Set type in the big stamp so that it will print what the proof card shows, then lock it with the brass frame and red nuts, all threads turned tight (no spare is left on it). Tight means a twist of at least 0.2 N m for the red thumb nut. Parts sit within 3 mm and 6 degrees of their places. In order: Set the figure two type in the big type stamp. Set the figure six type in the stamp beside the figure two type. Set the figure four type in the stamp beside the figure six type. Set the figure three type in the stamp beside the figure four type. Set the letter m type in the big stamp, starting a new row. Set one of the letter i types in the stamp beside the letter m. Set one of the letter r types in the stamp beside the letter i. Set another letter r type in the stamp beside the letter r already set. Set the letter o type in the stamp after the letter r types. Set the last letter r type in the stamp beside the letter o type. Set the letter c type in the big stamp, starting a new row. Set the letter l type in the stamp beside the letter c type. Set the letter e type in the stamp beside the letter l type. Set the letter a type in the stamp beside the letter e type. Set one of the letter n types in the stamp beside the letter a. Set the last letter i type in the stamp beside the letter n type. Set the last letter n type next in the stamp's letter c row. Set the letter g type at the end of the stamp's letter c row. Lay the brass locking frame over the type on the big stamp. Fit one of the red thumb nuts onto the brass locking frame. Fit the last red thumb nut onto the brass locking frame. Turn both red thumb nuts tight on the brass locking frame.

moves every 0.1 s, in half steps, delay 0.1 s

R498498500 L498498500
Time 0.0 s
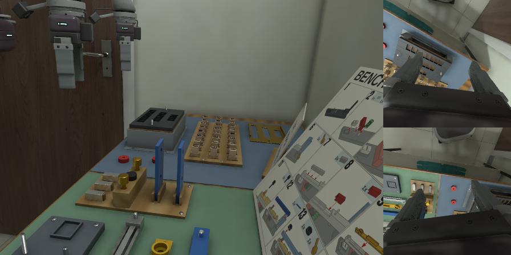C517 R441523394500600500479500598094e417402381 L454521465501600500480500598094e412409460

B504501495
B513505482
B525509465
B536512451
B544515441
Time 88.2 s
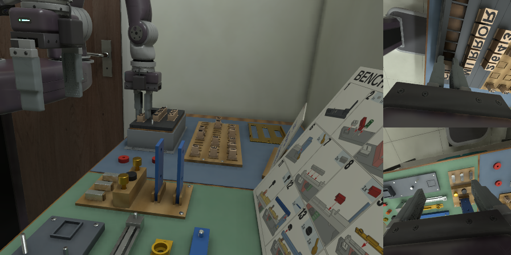C517 R451524354500600500514500599094e407415367 L472554440501600500599499486016e451431448

L498502500500500500510
L498502500500500500508
hold
hold
L498488500
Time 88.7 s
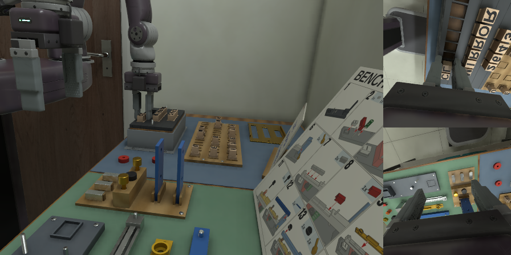C517 R451524354500600500514500599094e407415367 L472554440501600500599499486024e451431448

L500472500
L517466490
L549470471
L575482457
L588494450
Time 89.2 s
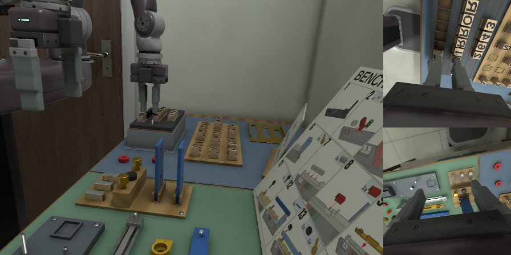C517 R451524354500600500514500599094e407415367 L482547435501600500599499486024e451429447

L590500447
L590504449
L586514450
L584528450
L582536450
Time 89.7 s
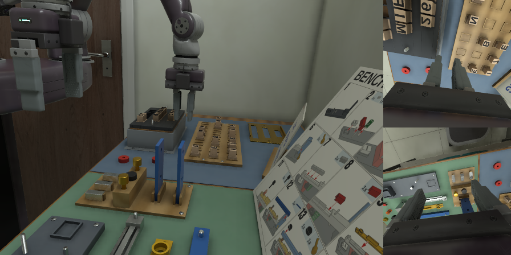C517 R451524354500600500514500599094e407415367 L506550420500600500599500486024e465441439

L580540453
L569536458
L549524471
L526512484
L507504495
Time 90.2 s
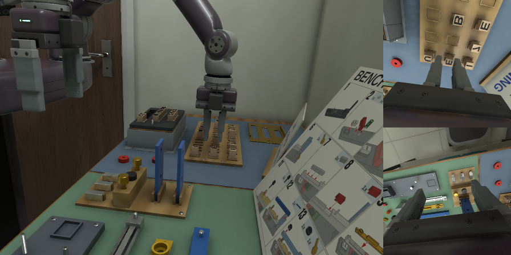C517 R452524353500600500514500599094e407415368 L522558411500600500599500486024e474456433

L500500500
hold
hold
L500512500500500498500
L500524500
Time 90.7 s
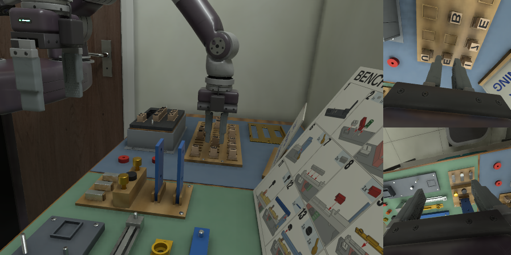C517 R451524354500600500514500599094e407415367 L523559410501600500599499486024e475457433

L500526500
L498524502
L498516502
L498508502
hold
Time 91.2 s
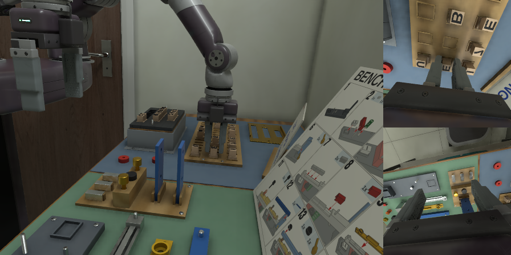C517 R451524354500600500514500599094e407415367 L523565410501600500599499486024e476461433

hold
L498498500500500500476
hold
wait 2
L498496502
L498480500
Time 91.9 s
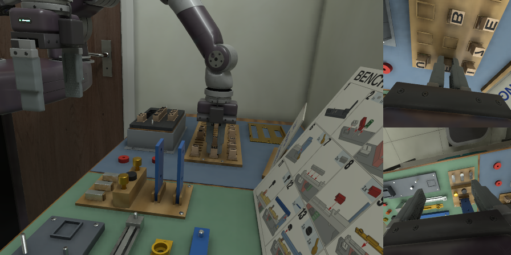C517 R451524354500600500514500599094e407415367 L523565410501600500599499486016e476461433

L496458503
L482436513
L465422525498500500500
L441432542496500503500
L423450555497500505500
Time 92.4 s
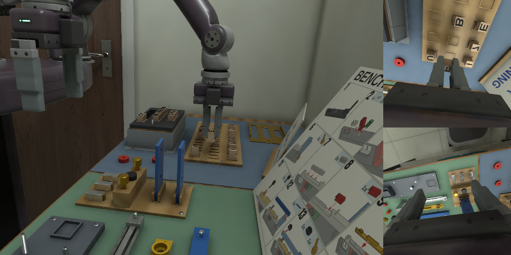C517 R451524353500600500514500599094e407415367 L517551414502600498599498486017e468445438

L412464563499500506500
L408474565499500506500
L406484565499500506500
L406494565497500506500
L408498565497500506500
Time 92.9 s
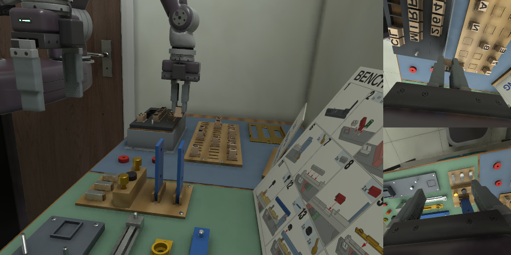C517 R451524354500600500514500599094e408415367 L494544431498600496599501486016e454430449

L408500563499502506500e462472533
L420506553499502504500e473482526
L437514543e487494520
L463526523500500502500e505510507
L487530506e520520497
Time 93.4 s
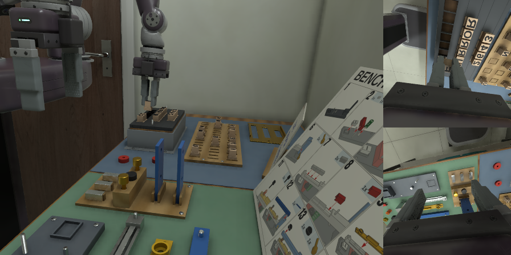C517 R451524354500600500514500599094e408415367 L473546445495600493599504485016e448427455

L496520501e518516496
hold
hold
L498498500
L498500500
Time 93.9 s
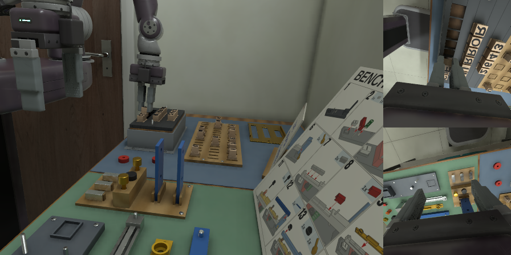C517 R451524354500600500514500599094e408415367 L473550445494600493599505485016e450428455

L498504498500498500500
L500506498
L500506500
L500504500
L500504502
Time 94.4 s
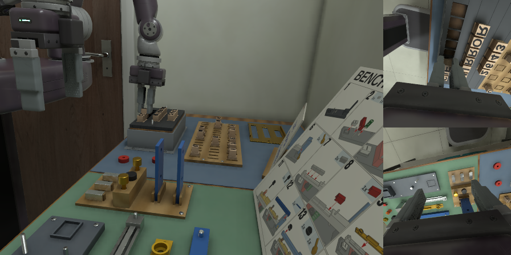C517 R451524354500600500514500599094e408415367 L473551445494600493599505486016e452429454

L503504504
L503506504505500495500
L500510502509500493500
L498510500509500493500
L498508500507500493500
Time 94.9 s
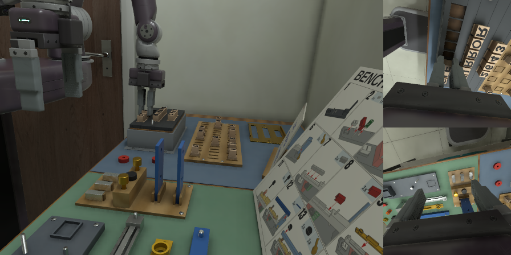C517 R451524354500600500514500599094e408415367 L473553445498600497599502486016e453430452

L498504498
hold
L498502500
hold
L498502500500500500510
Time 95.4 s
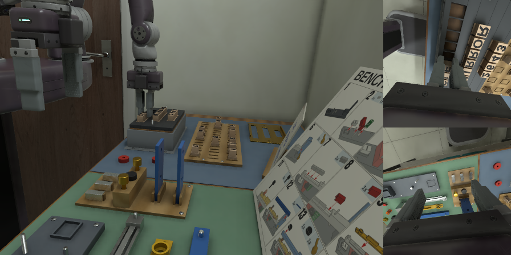C517 R451524354500600500514500599094e408415367 L473554445501600500599499486016e452430451

L498502500500500500508
L498498502
L498482502
L504466501
L535466507
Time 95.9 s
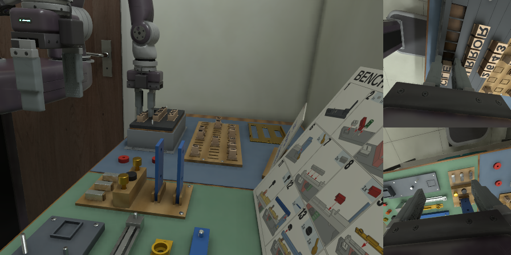C517 R451524354500600500514500599094e408415367 L473552445501600500599499486024e450428452

L571476515
L590488520
L600496521
L600506523
L598516521
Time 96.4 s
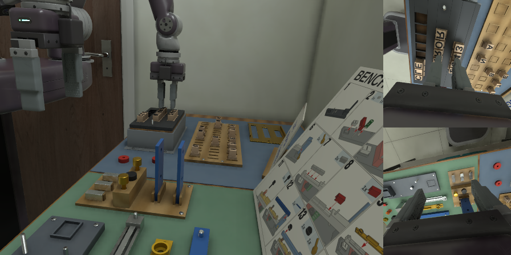C517 R451524354500600500514500599094e408415367 L494547449500600500599500486024e460432456

L589534518
L579550515
L556544513
L533530508
L515514504
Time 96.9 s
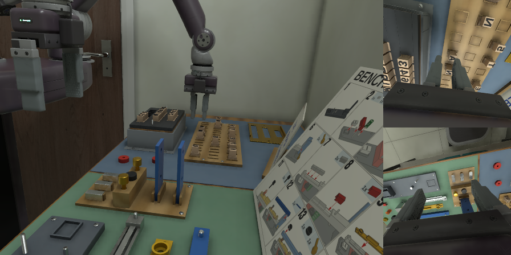C517 R452524354500600500514500599094e408415367 L515557454500600500599500486024e474445458

hold
L498500500
L498500498500500498500
hold
L500498500
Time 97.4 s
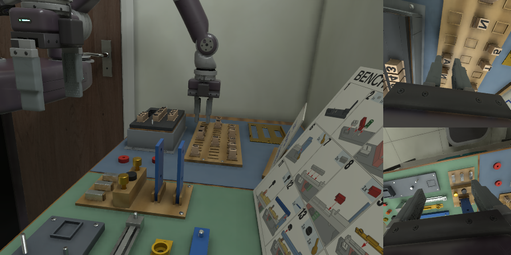C517 R451524354500600500514500599094e408415367 L516558454501600500599499486024e474446458

L500500500
L498510500
L498522500
L500526500
L498524500
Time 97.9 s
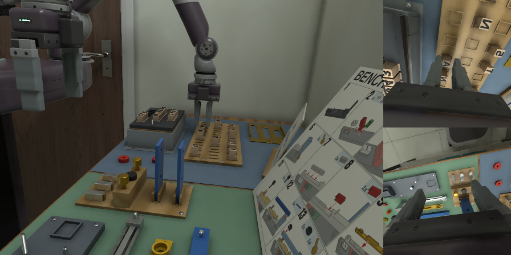C517 R451524354500600500514500599094e408415367 L517563454501600500599499486024e476449458

L498516500500500500500
L498506500
L498502500
hold
hold
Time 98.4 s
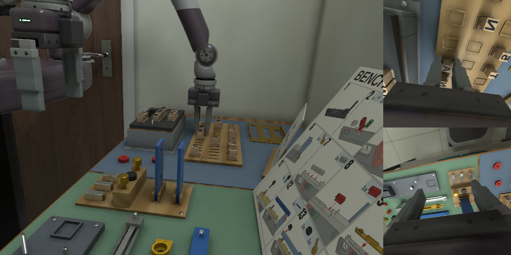C517 R451524354500600500514500599094e408415367 L517565454501600500599499486024e477451457

L498498500500500500476
hold
hold
hold
L498494500
L498480500
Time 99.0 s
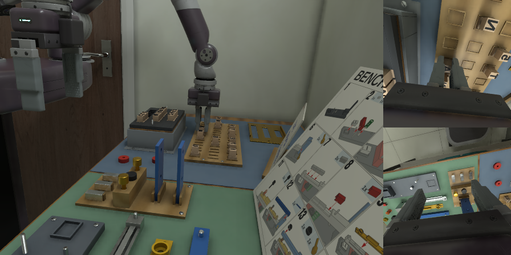C517 R451524354500600500514500599094e408415367 L517565454501600500599499486016e477451457

L498460500
L490434499
L473416498
L445420495498500502500
L418438493497500506500
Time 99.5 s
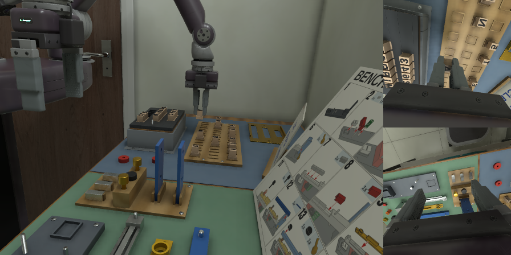C517 R451524354500600500514500599094e408415367 L510548453501600500599499486016e466437458

L402466491495500507500
L394488490495500507500
L390498491495500507500
L392500491495500507500
L408506492495500507500
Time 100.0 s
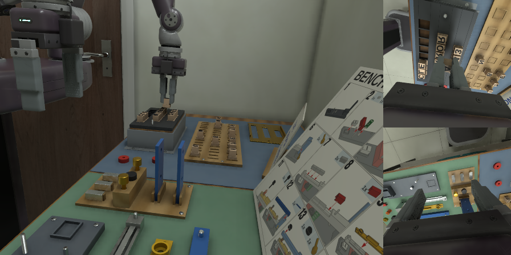C517 R451524354500600500514500599094e408415367 L483544451497600495599502486016e451426458

L430516493
L461526495
L486530498
L496518501
L498504500
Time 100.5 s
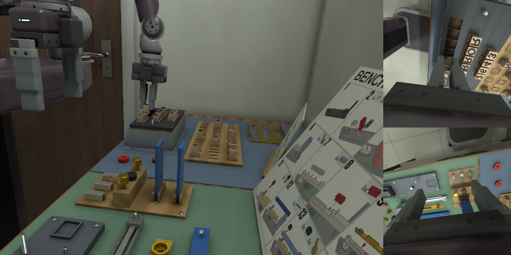C517 R451524354500600500514500599094e408415367 L473550450495600494599505486016e451428458

hold
hold
hold
L500504500
L500506498
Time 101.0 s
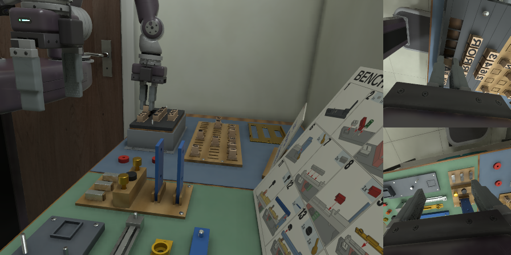C517 R451524354500600500514500599094e408415367 L473550450495600494599504486016e451428457

L498506498
L498506500
L502504502
L505502503
L503506504503500495500
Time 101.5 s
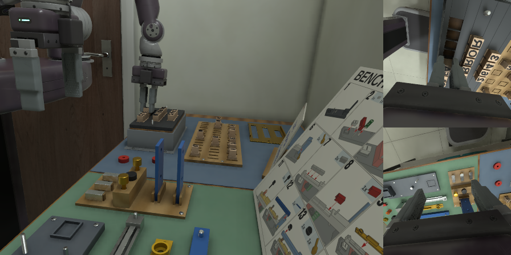C517 R451524354500600500514500599094e408415367 L474552450495600494599505486016e453430457

L498508502507500493500
L498510500509500491500
L498508500507500493500
L498504498
hold
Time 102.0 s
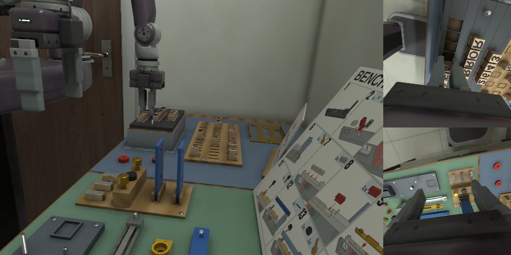C517 R451524354500600500514500599094e408415367 L473554449501600500599499486016e453430454

hold
L498500500500500500510
L498500500500500500508
hold
hold
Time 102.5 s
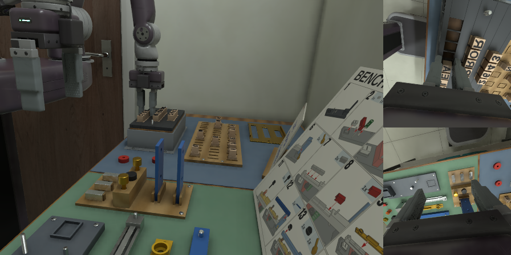C517 R451524354500600500514500599094e408415367 L473554449501600500599499486024e453430454

L498496500
L498484500
L504470499
L534468495
L565474491
L587486488
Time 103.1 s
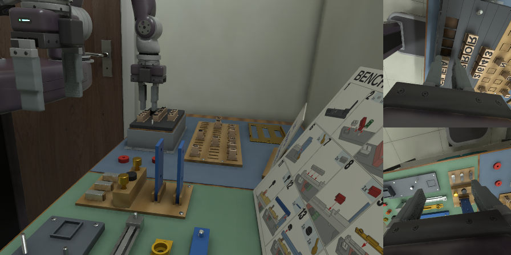C517 R451524354500600500514500599094e408415367 L478548449501600500599499486024e452427455

L597496487
L597506487
L595516487
L587536488
L573550490
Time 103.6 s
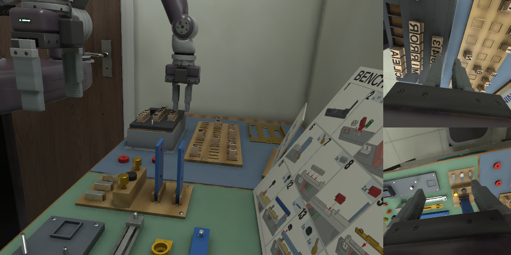C517 R451524354500600500514500599094e408415367 L505550445500600500599500486024e466438453

L552544493
L532530496
L514512498
L502502500
hold
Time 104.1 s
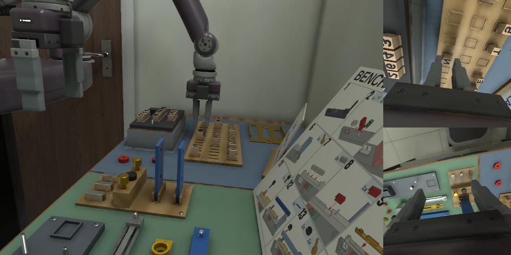C517 R451524354500600500514500599094e407415367 L515558443500600500599500486024e473446452

hold
L498512498
L498524498502500500500
L498528500
L498524500
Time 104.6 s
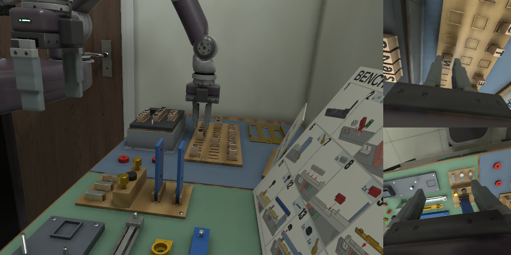C517 R451524354500600500514500599094e408415367 L515562443501600501599499486024e475449451

L498516500
L498508500
hold
hold
L498498500500500500476
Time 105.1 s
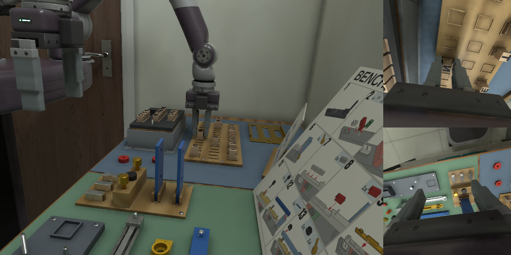C517 R451524354500600500514500599094e408415367 L515565443501600501599499486024e476451451

hold
hold
hold
L500496500
L500482500
L496460501
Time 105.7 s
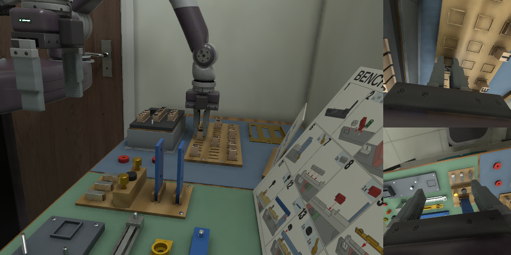C517 R451524354500600500514500599094e408415367 L515565443500600501599500486016e475450451

L488434504
L475416507498500500500
L450420515496500503500
L424438520497500505500
L409466527497500506500
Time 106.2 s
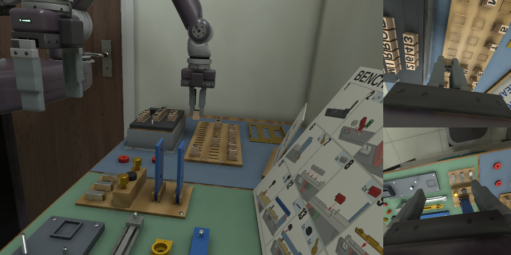C517 R451524354500600500514500599094e408415367 L507546445501600499599499486016e462433455

L399486528495500507500
L397496528495500507500
L397500530495500507500
Re500502500 L412508524497500506500e476482515
L432516517499500504500
